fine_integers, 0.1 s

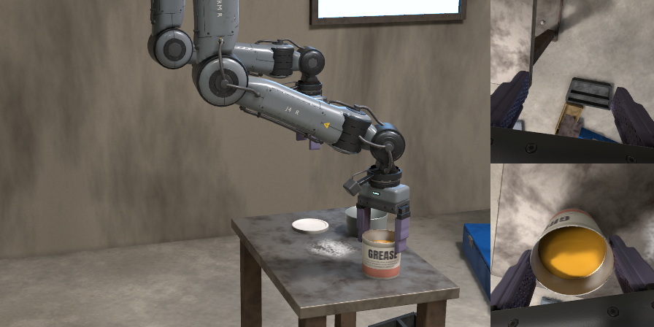R 369 -256 73, 0 0 -100, -50 87 0, 81. L 388 255 164, 0 0 -100, 0 100 0, 94. Camera -313 -1712 678, 25 93 -27, 96 -26 -1
36903,-25607,7269,8153,-30325,-13,8112,38791,25517,16425,-1,-31411,4,9400

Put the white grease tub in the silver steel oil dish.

36886,-25643,7270,8167,-30339,-8,7000,38809,25506,16433,0,-31415,0,9400
